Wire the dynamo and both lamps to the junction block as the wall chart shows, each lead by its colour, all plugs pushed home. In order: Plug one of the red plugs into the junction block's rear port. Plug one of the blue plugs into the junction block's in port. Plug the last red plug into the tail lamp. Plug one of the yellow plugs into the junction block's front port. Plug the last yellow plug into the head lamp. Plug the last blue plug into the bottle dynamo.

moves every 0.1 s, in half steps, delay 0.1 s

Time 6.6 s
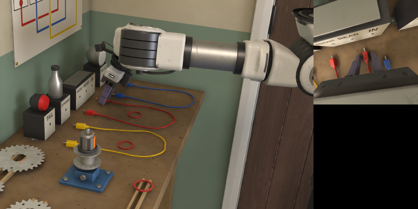C525 R473652569465593509526500597030e501576476

hold
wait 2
R500498500
R500496500500500500470
hold
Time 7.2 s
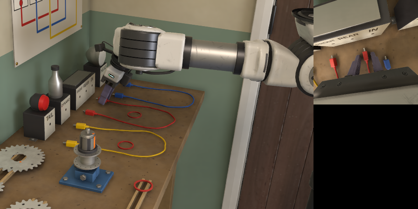C525 R473651569465593510526500597030e501576476

hold
hold
hold
hold
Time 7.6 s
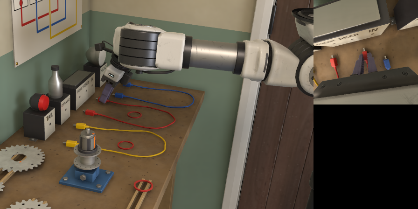C525 R473651569465593509526500597011e501576476

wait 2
R497476493
R491456484
R484460474500498500500
R481480468
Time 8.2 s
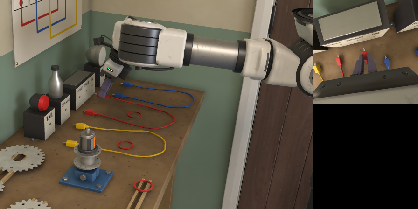C525 R472645567465593510526500597011e501573474

R486492478
R494498491
hold
hold
R493500507
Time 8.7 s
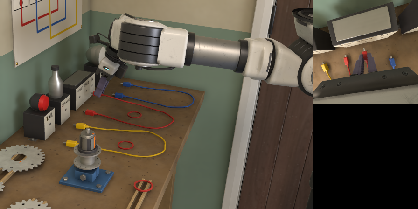C525 R470644563465593509525500597011e501572470

R485500514
R484502516
R486502510
R487500505
